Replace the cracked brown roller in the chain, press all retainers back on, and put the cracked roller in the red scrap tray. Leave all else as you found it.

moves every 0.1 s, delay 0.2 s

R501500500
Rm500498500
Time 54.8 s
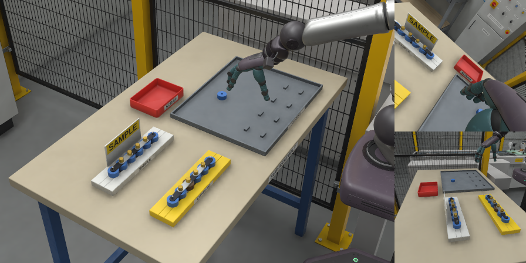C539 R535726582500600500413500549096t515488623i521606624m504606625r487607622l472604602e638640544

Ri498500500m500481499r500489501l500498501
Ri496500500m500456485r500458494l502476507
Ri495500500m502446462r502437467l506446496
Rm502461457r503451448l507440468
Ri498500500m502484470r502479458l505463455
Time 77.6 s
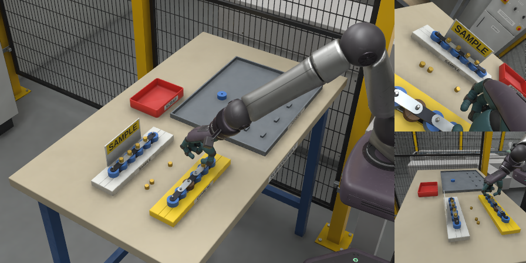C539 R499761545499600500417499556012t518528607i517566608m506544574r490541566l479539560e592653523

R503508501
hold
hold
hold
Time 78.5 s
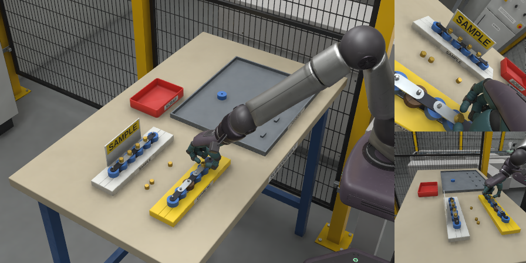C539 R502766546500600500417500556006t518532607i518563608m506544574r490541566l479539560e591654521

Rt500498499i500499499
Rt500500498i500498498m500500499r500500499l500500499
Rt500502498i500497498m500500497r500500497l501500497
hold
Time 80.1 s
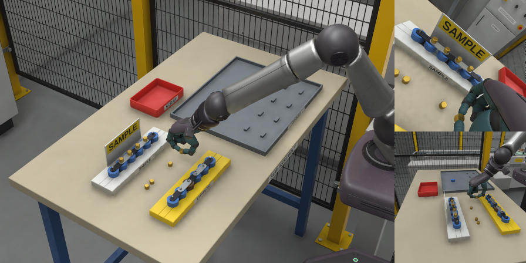C539 R485766560500600500417500556002t518534606i519558608m506545565r490541558l479540553e578660533

R499519502
R501512500
R501506500
hold
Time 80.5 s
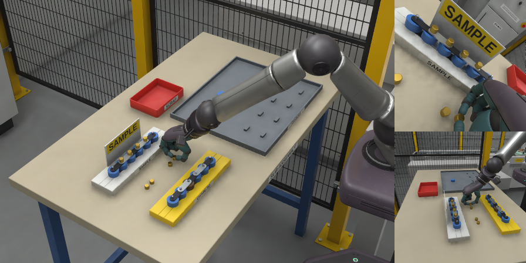C539 R481776564500600500417500556002t518534606i519558608m506545565r490542558l478541552e570667534

hold
hold
Rt500501500i500498499
Rt500500501i500499500
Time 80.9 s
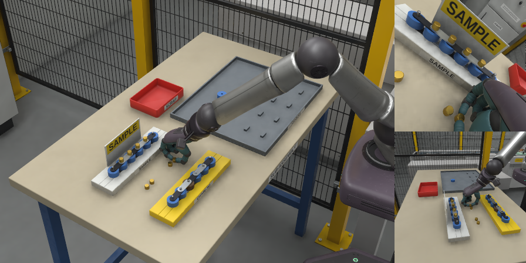C539 R481778564500600500417500556002t518534606i519558608m506545565r490542558l478541552e570668533

Rt500498500i500502500
Rt500495501i500504500
Rt500493501i499508500m500499502r500500502l500500502
Rt500496500m500499505r500499504l500499504
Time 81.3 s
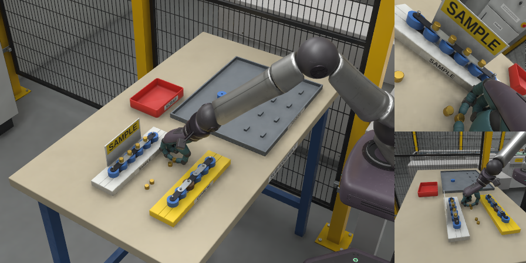C539 R481778564500600500417500556005t518532606i518560608m506545565r490542558l478541552e570668533

Rt500499499i500503500m500500506
Rm500500506r500500504l501498503
R502495501l501499503
R502487500m500500503r500500502l501499503
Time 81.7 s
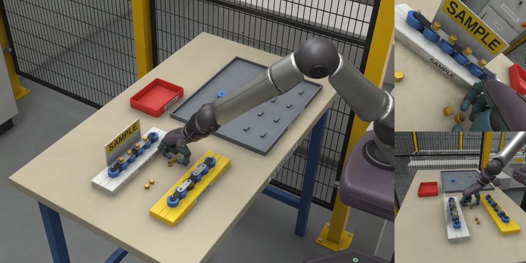C539 R481778564500600500417500556013t518527606i518566608m506544570r490541561l478540556e570668533

R504476498r500500502l500500502e512487506
R508466492i499500500m500500501e520481504
R516462484r500499501e527476498
R525464473r500499501e533475488
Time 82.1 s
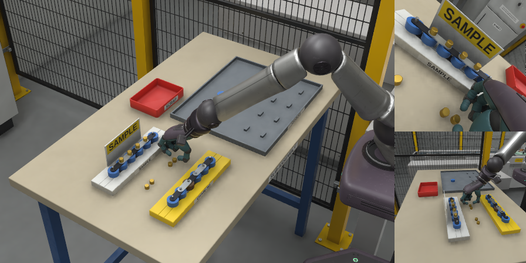C539 R481773563500600500417500556012t518528606i518566608m506544574r490541565l479539559e571666534

R532472465e535477481
R536482460e533481477
R534493463e528487477
R530502468e520493479
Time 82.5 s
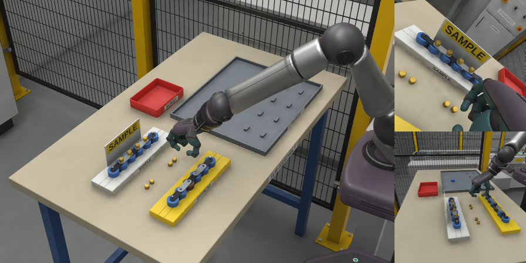C539 R489762554499600500417500556012t518528606i517566608m506544574r490540566l479539559e582657531

R522510477
R513515486
R507517494
R503514498
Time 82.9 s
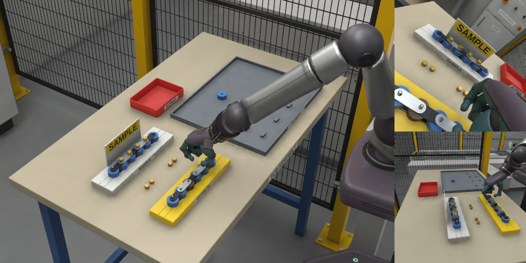C539 R498763543500600500417500556012t518528606i517566608m506544574r490540566l479539559e590654523

R502509500
hold
hold
hold
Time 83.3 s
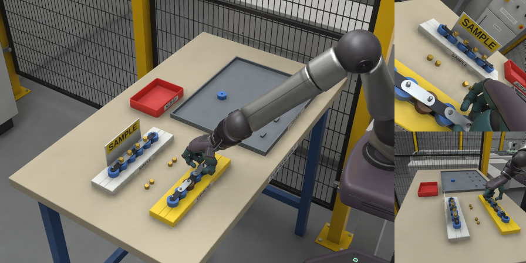C539 R499767542500600500417500556012t518528606i517566608m506544574r490540566l479539559e589656520

Rt500505500i501495500
hold
Ri501495500
Rt500502500i501495500
Rt500498500i500497500
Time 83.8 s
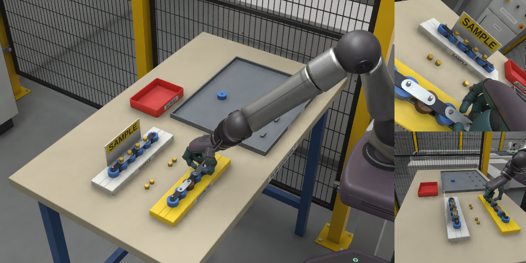C539 R499767542500600500417500556006t518531606i518562608m506544574r490540566l479539559e588656520

Rt500500499i500498498m500500499
Rt500504498i500496497m500500497r500500497l500500498
Rt501507497i501495497l501500497
Ri501494497m500500497r500500497
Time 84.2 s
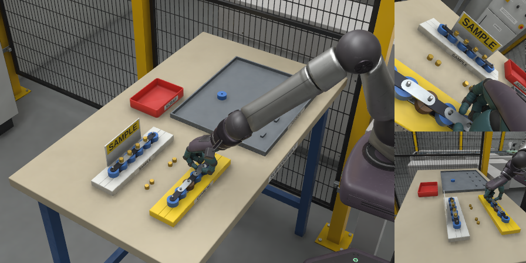C539 R499767542500600500417500556006t518530606i518560608m506544574r490540566l478539559e589656520

R501497501t501507496i502492496m500500497r500500497l501501498
R501495501m500500497r500500497l501501498
R501492501m500500497r500500497l500500498
R501489500m500500497r500500497l500500498
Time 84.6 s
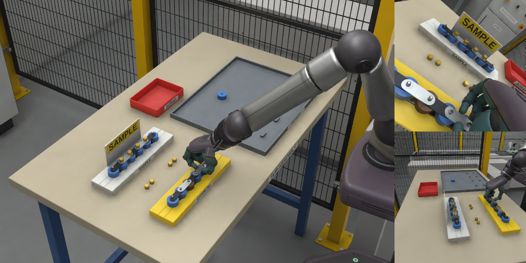C539 R499767542500600500417500556005t518532607i519560608m506544569r490540561l479540556e589656520

R501487500
R501487500m500500497r500501498l500501498
hold
R501495501
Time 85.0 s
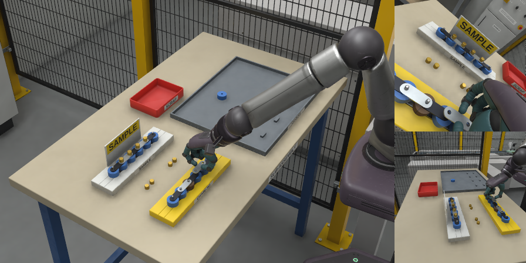C539 R499764542500600500417500556005t518532606i519560608m506544566r490540558l479540553e590654521

Rm500501498r499501499l500501499
hold
hold
R498494508r500501499
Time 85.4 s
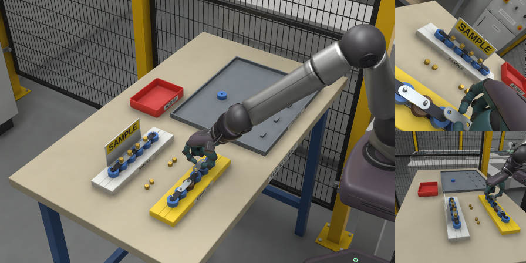C539 R499762542500600500417500556005t518532606i519560608m506545563r490541557l478541552e591653522

R495491517
R488491533
R483497546
R479506556
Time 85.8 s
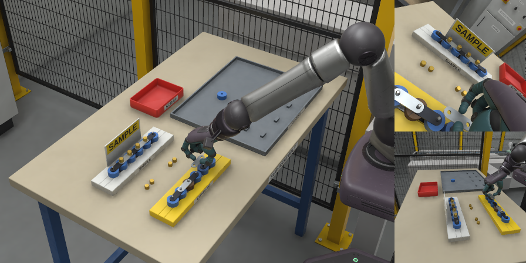C539 R498761545500600500417500556006t518532606i519560608m506545563r490542556l478542551e591653524

R478514558
R481525552
R484533543
R491536527
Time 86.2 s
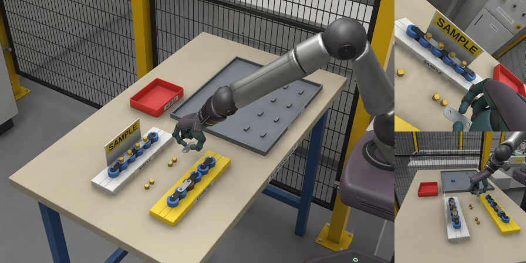C539 R491763564500600500417500556006t518532606i519560608m506545563r490542556l478542551e584656534

R496533514
R500524504
R501516501
hold
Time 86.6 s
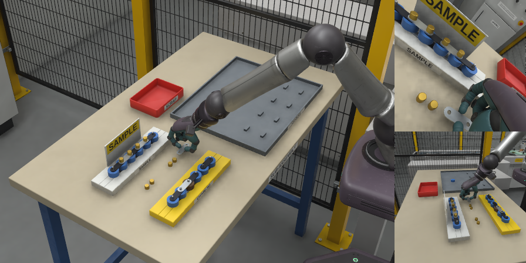C539 R487775573500600500417500556006t519532606i519560608m506545563r490542556l478542551e574663540

hold
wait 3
Rt500504498i500496498
Rt500499500i500499500
Rt500498500i500502500
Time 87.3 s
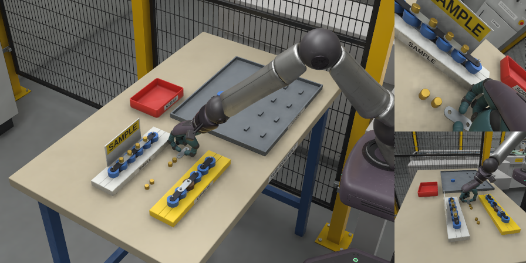C539 R487778573500600500417500556006t519532606i519560608m506545563r490542556l478542551e572665539

Rt500495500i500505500
Rt500496500
Rt500498500
hold
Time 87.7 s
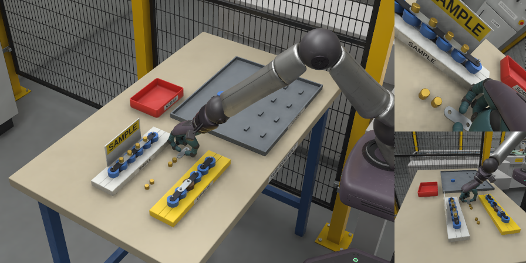C539 R487778573500600500417500556009t518530606i519562607m506545563r490542556l478542551e572665539

Ri500502500
R501495500i500502501
R501486499
R501474492m500499502r500499501l500499501
R502464481t499500500i499500500m500499506r500497503l500498504
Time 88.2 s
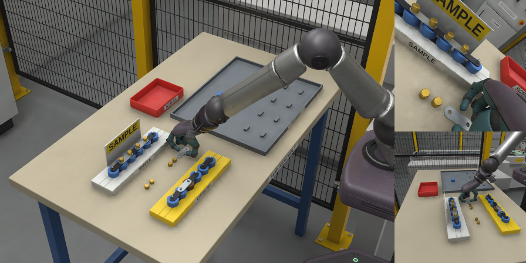C539 R487778573500600500417500556013t518527606i519566608m506545563r490542556l478542551e572665539

R503461467i499500499m500498507r500499506l500499503
R503465454m500499507r500500505l501498504
R504473445m500500505r500499503l501498503
R504481440m500501504r500500502l501499503e516493472
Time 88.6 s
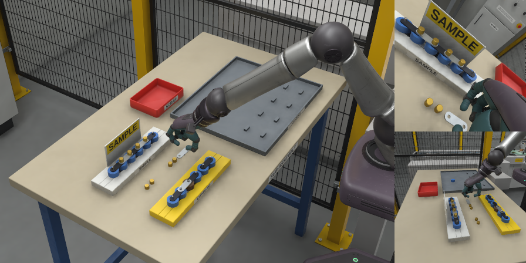C539 R487766566500600500417500556012t518527606i518566608m506543569r490540561l478540555e578660537

R504488438r500500502e512497472
R504494438r500501503
R504500442r500500502l500500501
R504506449l500500501
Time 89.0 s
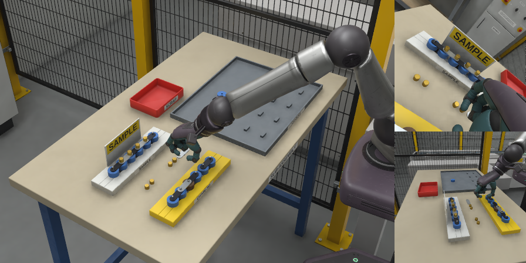C539 R488760545500600500417500556012t518527606i518566608m506544574r490540564l479539558e584657527

R503511461r500500501l500500501
R502516476
R501517489
R501515497
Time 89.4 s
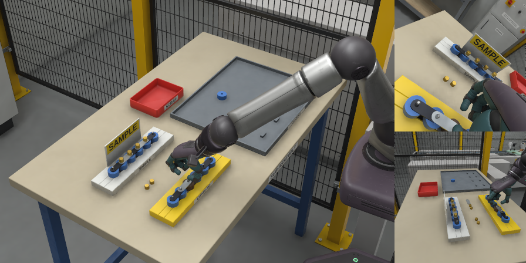C539 R489762528500600500417500556013t518527606i518566608m506544574r490540566l479539559e585658517

R502509499
R502504500
hold
hold
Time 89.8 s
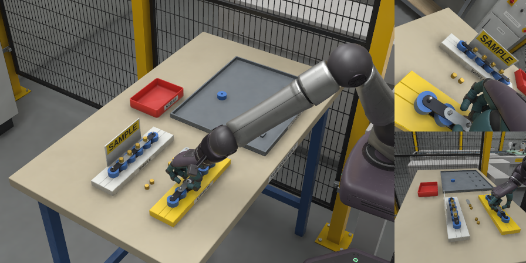C539 R489767526500600500417500556013t518527606i518566608m506544574r490540566l479539559e583661514

hold
Rt500505500i500495500
hold
Ri500495500
Rt500502500i500495500
Ri501495500
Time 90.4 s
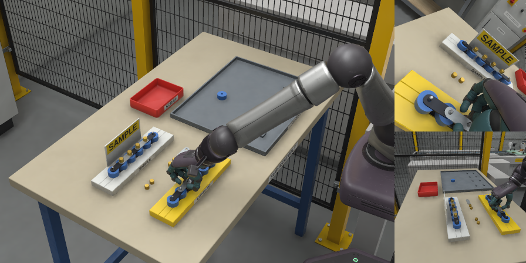C539 R489768526500600500417500556007t518531606i518563608m506544574r490540566l479539559e583661514

Rt500499499i500499499
Rt500502497i501497497m500500498r500500498l500501499
Rt501506496i501495496m500500497r500500497l501500497
R501498500m500500497r500500497l501501497
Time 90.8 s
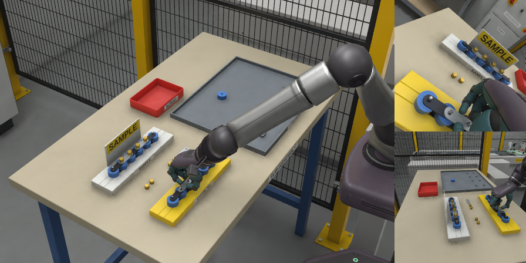C539 R489767526500600500417500556006t518531607i518560608m507544574r490540566l479539559e583661514

R501496500t500507497i501492497m500500497r500500497
R501493500m500500497r500500497l501500498
R501490501m500500497r500500497l500500498
R501488501m500500497r500500497l500500498
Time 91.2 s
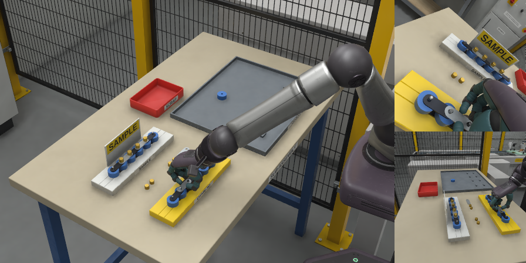C539 R489767526500600500417500556005t518532606i518561607m507544570r490540563l479540556e583661514

R501487501
R501489500m500500497r500501497l500501498
hold
R502497500m500500497l500501498
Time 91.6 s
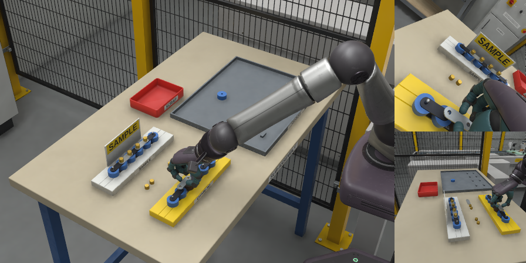C539 R489764526500600500417500556005t518532607i518560608m507544567r490540559l479540554e585660515

Rm500501498r499501499
hold
hold
R493494500r500501499l500501499
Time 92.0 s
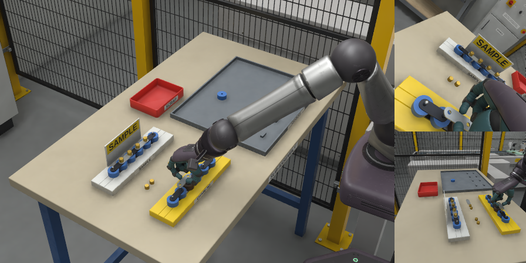C539 R489762526500600500417500556006t518532607i518560608m507545563r490541557l478541551e585659516

R483490500
R466491500
R452497500
R442506499
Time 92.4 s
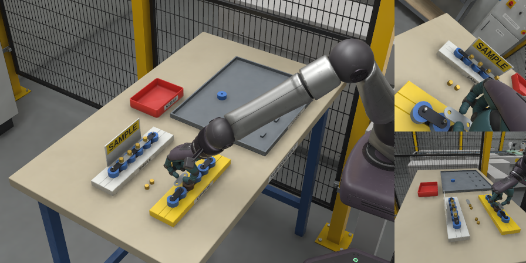C539 R485761526500600500417500556006t518532607i518560608m507545563r490542556l478542551e584660516

R439514499
R446525500
R457533500
R474536500
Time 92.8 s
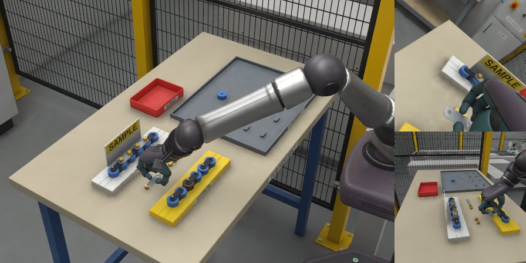C539 R465763526500600500417500556006t518532607i518560608m507545563r490542556l478542551e571670519

R487533499
R496524500
R500515500
R501507501
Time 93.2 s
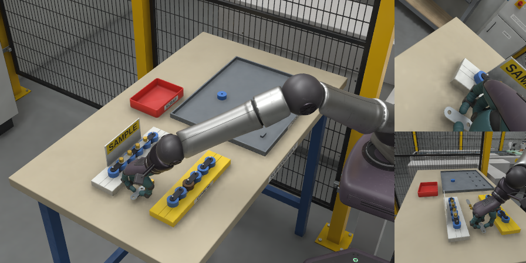C539 R455775526500600500417500556006t518532607i518560608m507545563r490542556l478542551e561684519

hold
hold
hold
Rt500503498i501496498
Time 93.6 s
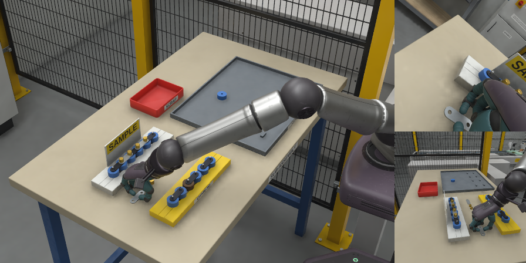C539 R455778526500600500417500556006t518532607i518560608m507545563r490542556l478542551e559687519

Rt500500499i500499500
Rt500498500i500502500
Rt499495500i499505500
hold
Rt500498500
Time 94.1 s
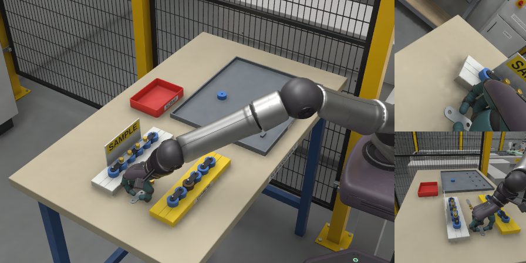C539 R455778526500600500417500556006t518531606i518560608m507545563r490542556l478542551e559687519

Ri500503501
hold
R502494500
R503485500i499502501
R510472502m500500501
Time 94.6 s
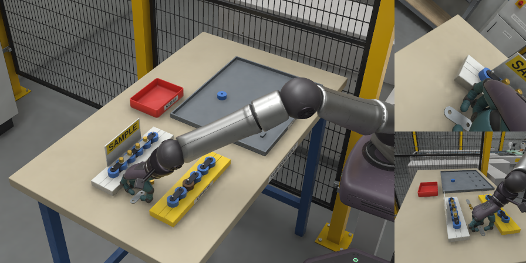C539 R455778526500600500417500556012t518528606i518565607m507545563r490542556l478542551e559687519

R522461505m500499505r500498503l500499501
R537459508i500499499m500498507r500498506l501498505
R551465511m500499507r500499505l501497505
R560475513m500500506r500500503l501499505
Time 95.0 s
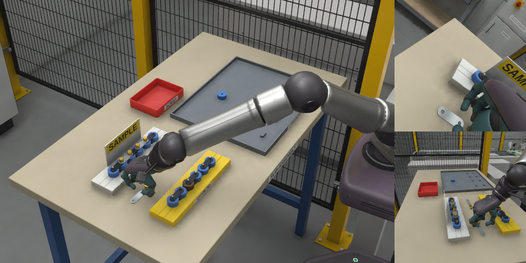C539 R458771527500600500417500556013t518528606i517567608m507545565r490542557l478542551e563680519

R564485515r500500502l500500504
R562494514r500500502
R555501513r500500502
R543508510m500500501r500500502l500500501
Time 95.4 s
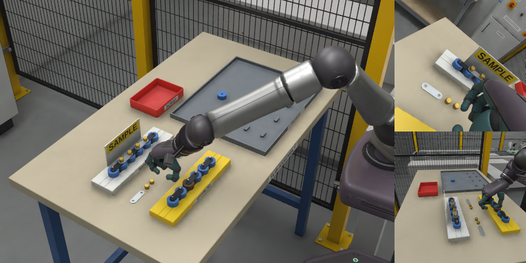C539 R477761530499600500417499556012t518527606i517566608m507543573r490540562l479539557e578664519

R528515507r500500502
R515518503r500500502
R506517501
R502511501
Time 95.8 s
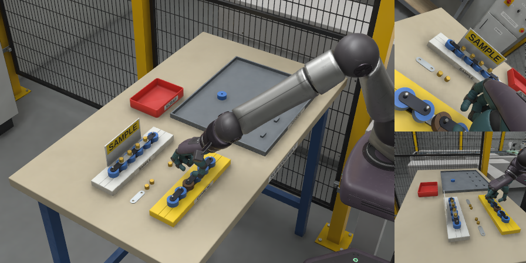C539 R493763534499600500417500556012t518528606i517566608m507543574r490540565l478539559e587657518

hold
hold
hold
Rt500505500i501495500
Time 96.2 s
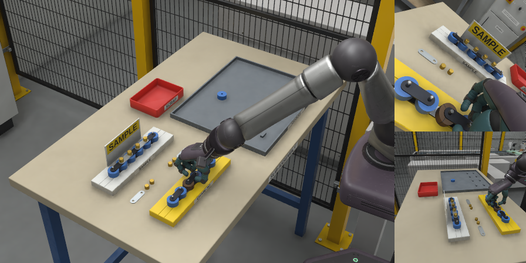C539 R494768534500600500417500556012t518528606i517566608m507543574r490540566l478539559e586659516

hold
Ri501495500
Rt500502500i500495500
Rt500497500i500495501
Rt500499499i500498499
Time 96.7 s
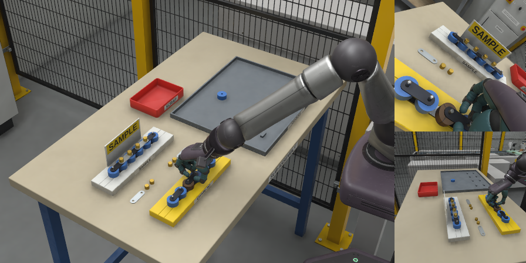C539 R494768534500600500417500556006t518531607i518561608m507543574r490540566l478539559e586659516

R502500500t500504497i501497497m500500498r500500498l501500499
Rt501508496i501496496m500500497r500500497l501500497
Rm500500497r500500497
R501497501t500507497i501492496m500500497r500500497l501500497
